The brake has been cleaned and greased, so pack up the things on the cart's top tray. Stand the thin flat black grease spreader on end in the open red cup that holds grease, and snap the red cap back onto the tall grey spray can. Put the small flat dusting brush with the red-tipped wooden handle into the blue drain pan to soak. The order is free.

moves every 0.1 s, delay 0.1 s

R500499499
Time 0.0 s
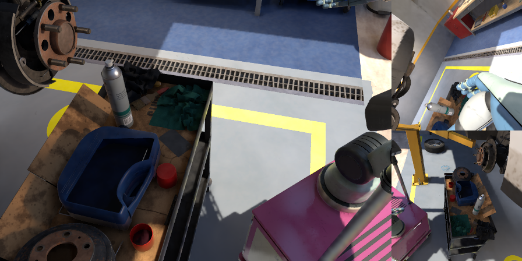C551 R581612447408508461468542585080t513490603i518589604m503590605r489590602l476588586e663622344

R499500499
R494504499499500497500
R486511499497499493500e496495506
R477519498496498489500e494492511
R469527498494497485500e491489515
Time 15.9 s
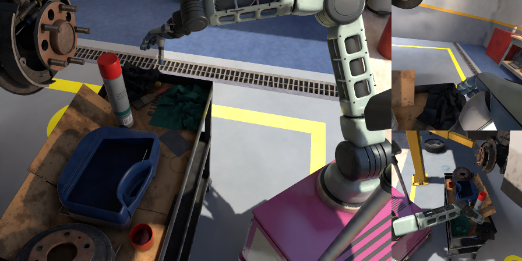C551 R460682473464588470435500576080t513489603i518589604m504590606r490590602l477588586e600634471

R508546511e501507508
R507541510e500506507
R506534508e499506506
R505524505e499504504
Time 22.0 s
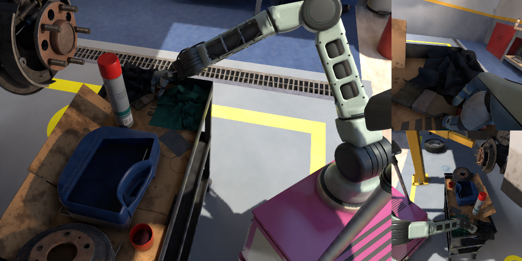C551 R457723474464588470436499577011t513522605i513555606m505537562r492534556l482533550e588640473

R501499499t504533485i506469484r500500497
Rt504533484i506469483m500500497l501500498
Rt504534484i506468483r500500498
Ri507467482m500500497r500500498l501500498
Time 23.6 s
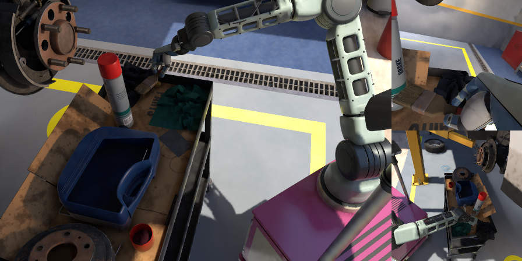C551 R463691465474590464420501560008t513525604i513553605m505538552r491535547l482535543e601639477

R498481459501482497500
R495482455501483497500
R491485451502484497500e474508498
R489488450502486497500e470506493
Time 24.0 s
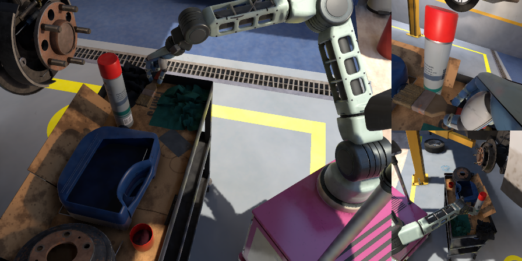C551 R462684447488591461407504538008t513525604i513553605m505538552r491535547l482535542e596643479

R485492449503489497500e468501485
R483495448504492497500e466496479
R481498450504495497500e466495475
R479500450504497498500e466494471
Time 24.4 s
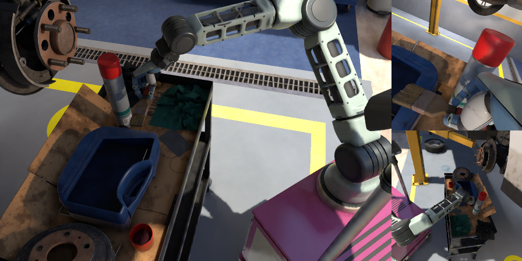C551 R455681426498593464403507524008t513525604i513553605m505538552r491535547l482535542e583644474

R479501451504498498500e466495469
R479502451504498498500e466497468
R478502450505498498500e464500466
R479502451505499498500e465502466
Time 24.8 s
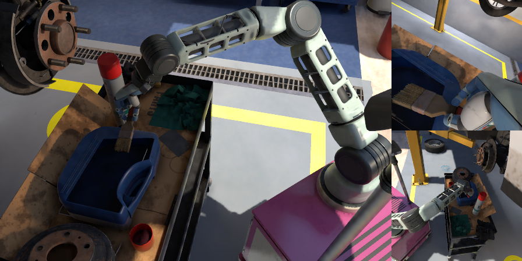C551 R446683405503595470403509520008t513525604i513553605m505538552r491535547l482535542e568642461

R481502456504499499500
R484501463503498499500
R488500470503498499500
R492500479
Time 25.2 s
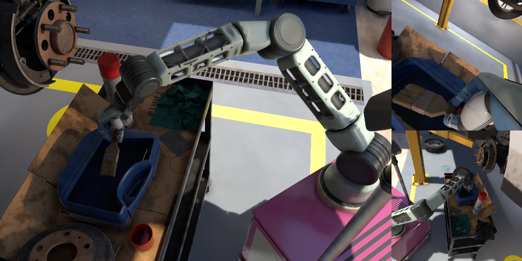C551 R438684388506597476402510519008t513525604i513553605m505538552r491535547l482535542e555643447

R496499489501500500500
hold
hold
hold
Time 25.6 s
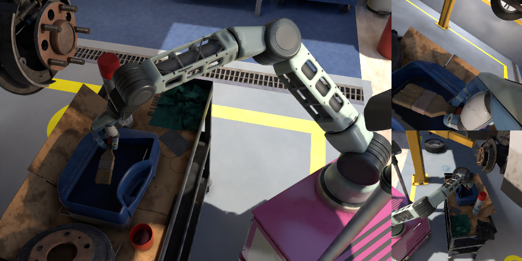C551 R436684384506597477402511519008t513525604i513553605m505538552r491535547l482535542e551644442

R500508496
R499518493e495506501
R499524493e494508502
R500527494e495507503
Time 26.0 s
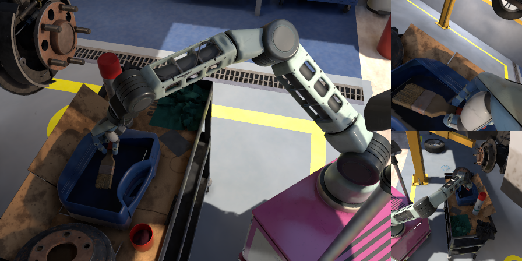C551 R435689382506597477402511519008t513525604i513553605m505538552r491535547l482535542e550645442

R501533496e495508504
R501536498500501500500e495509505
R501533499
R501529499
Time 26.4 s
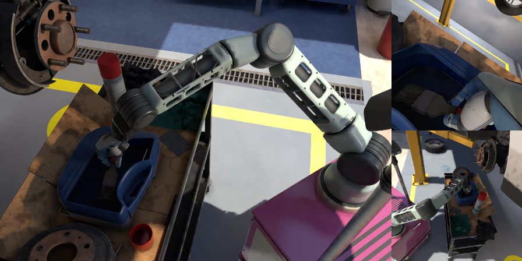C551 R435704381506597477402511519008t513525604i513553605m505538552r491535547l482535542e547648444

R501522500
R501519500
R501516500
R501516499e496507503
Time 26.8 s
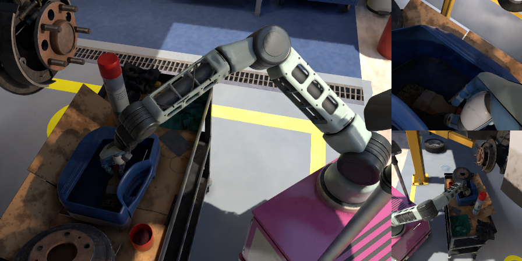C551 R435714381506597477402511519008t513525604i513553605m505538552r491535547l482535542e546650444

R501516500
R500513500t503527489i505474488r500501500
R501507499t501508498i501493498
Rt500498500i499503500r500499500
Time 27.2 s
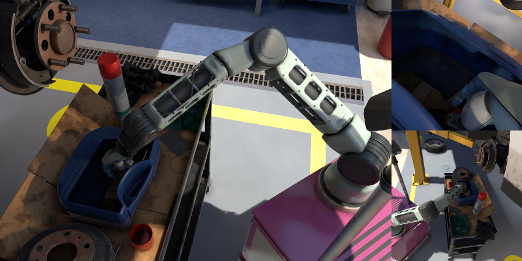C551 R435721381506597477402511519006t512526604i513551604m505538552r491536547l482535542e544653445

Rt501496500i500504500r500499500
Rt501496500i500504500
Rt500495500i500505500
Rt500494500i500505500m500499504r500500502l501498502
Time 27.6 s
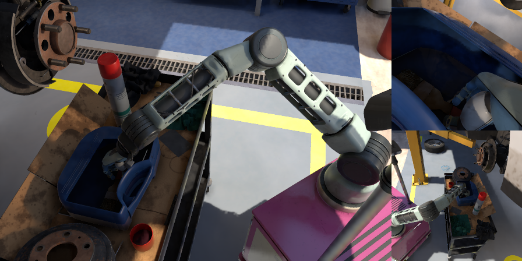C551 R435721381506597477402511519012t513522604i513556605m505538552r491535547l482535542e544653445

Ri500504501m500498506r500499505l500498504
Rt500497501m500499507r500499504
Rm500500505l500501504
Ri500501500m500500504r500501503l501500504
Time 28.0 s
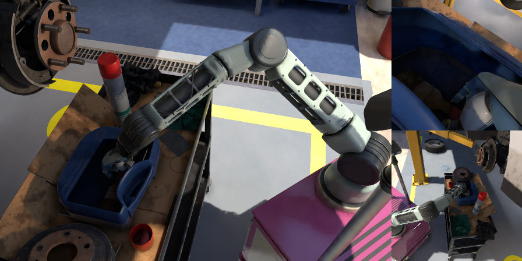C551 R435721381506597477402511519019t513516604i513561606m505536559r492534551l482533546e544653445

Rt500501500m500500502
Rr500500503
R501497500m500500501
R501487500
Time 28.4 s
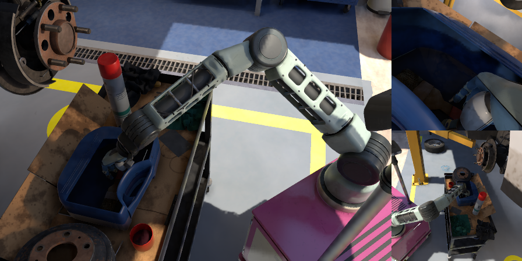C551 R435721381506597477402511519020t513517605i513562606m505536562r492534554l482533550e544653445

R501475499
R501462499e506491498
R501453500e507490497
R501447499e507488494
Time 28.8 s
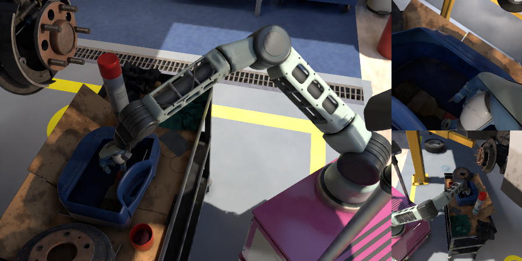C551 R435710381506597477402511519019t513517605i513562606m505536562r492534555l482533550e546650444

R503446497500500499500e506488491
R512449492501499495500e505487487
R522458486502499490500e503488484
R530475480502500485500e499491483
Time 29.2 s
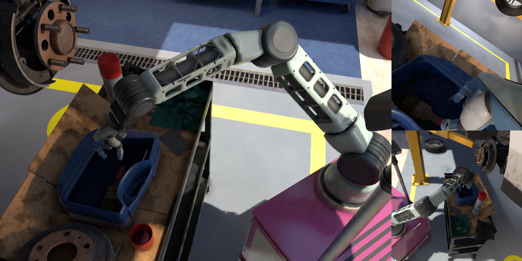C551 R439688379511597478403515519019t513517605i513562606m505536562r492534555l482533550e549645441

R536489476503499482500e497494483
R539500475503499482500e497495485
R543504472503499482500e499495487
R544508472502500485500e502494491
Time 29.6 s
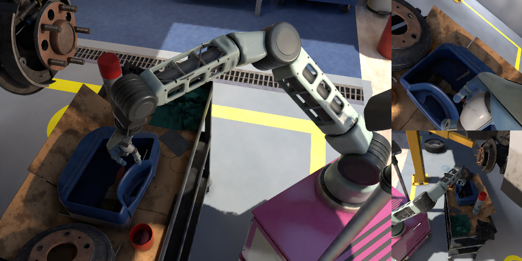C551 R454684369535592482410538519019t513517605i513562606m505536562r492534555l482533550e549642434

R544512472502500489500e506492496
R540516476501500494500e509491500
R535516479e511491502
R527513484
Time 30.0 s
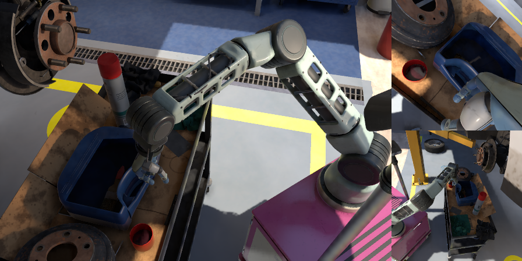C551 R474691357547587484416550520019t513517605i513562606m505536562r492534555l482533550e552637432

R519509489
R510505494
R504501497
hold
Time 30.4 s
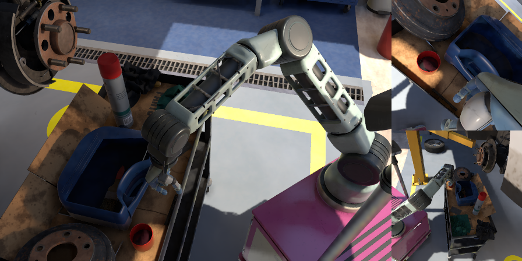C551 R479694354547587484416550520019t513517605i513562606m505536562r492534555l482533550e554635432

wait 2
R501499500t500497501i500504501m500500504r500500501
Rt500489501i501513501m499503517r500498510l501498505
Rt500480500i502518500m498522535r498510535l501500521
Rt500477498i503518498m498541536r496533545l497519538
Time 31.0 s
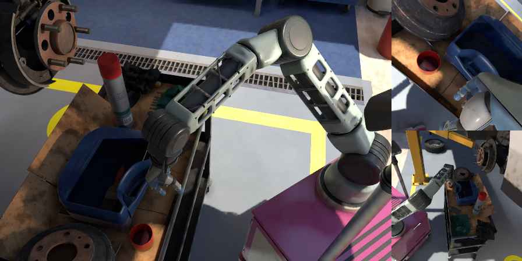C551 R479694354547587483416550520031t513510606i513571607m505537574r492532562l483531553e554635432

Rt500483498i502514498m499548523r497555533l492547532
Rt500491498i503509498m500529507r499541513l493549515
Rm500516500r502521500l497535498
Rr501510498l500515494
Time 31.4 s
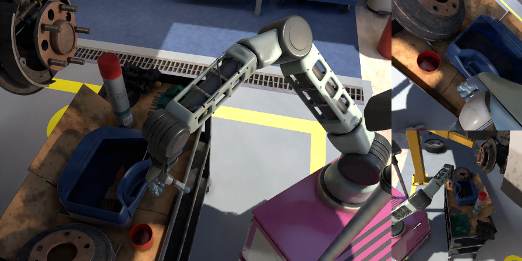C551 R479694354547587483416550520080t513490603i517588604m503584605r489582604l476578590e554635432

Rm500504500l501507496
hold
hold
hold
hold
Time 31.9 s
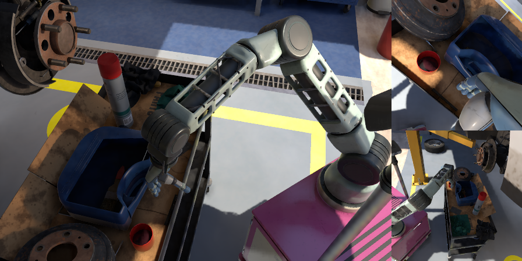C551 R479694354547587483416550520080t513490603i518589604m503590605r489590602l477587586e554635432

hold
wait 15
R506508498
R510518497
R513524497e499503506
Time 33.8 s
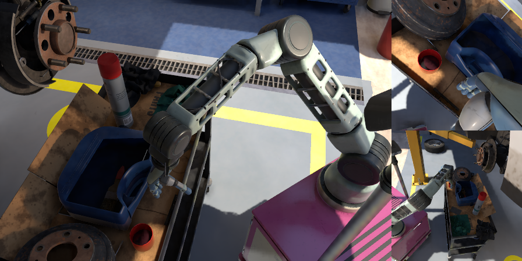C551 R480697353547587483416550520080t513490603i518589604m503590605r489590602l477587586e554635432

R513527497
R512526497
R511522497
R509519498
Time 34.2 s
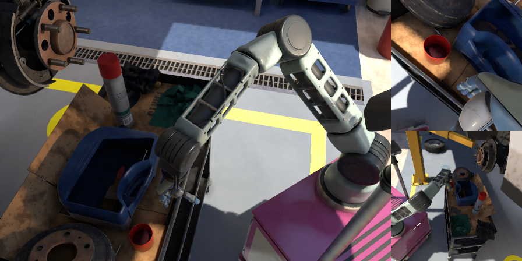C551 R485708352547587483416550520080t513490603i518589604m503590605r489590602l477587586e554636434

R507516499e497504503
R506513499
R505509498
R503505498
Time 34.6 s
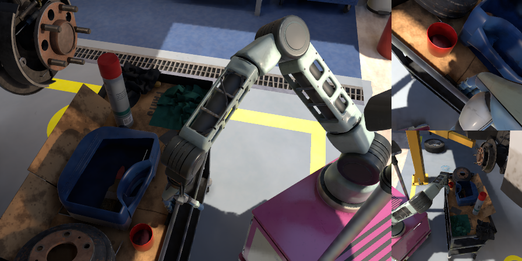C551 R488715352547587483416550520080t513490603i518589604m503590605r489590602l477587586e554637435

hold
R501499500
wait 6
R501500500
R501502500
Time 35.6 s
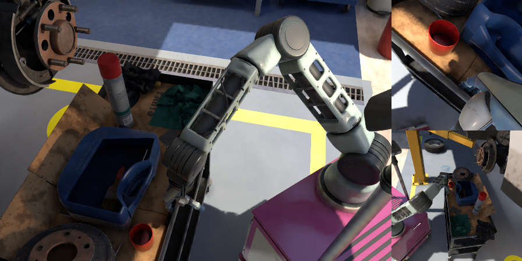C551 R488716352547587483416550520080t513490603i518589604m503590605r489590602l477587586e554637435

R501503499
R501502499
R501502500
R501503500
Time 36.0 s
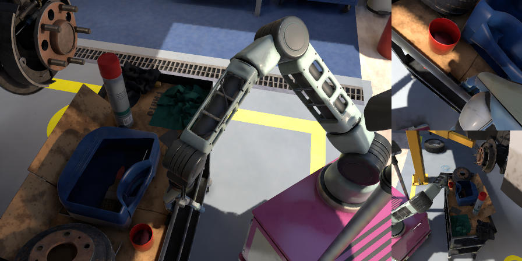C551 R488717352547587483416550520080t513490603i518589604m503589605r489590602l477587586e553638435

R501499499
Rm500502500r500501500
Rm500502500
Rm500501500
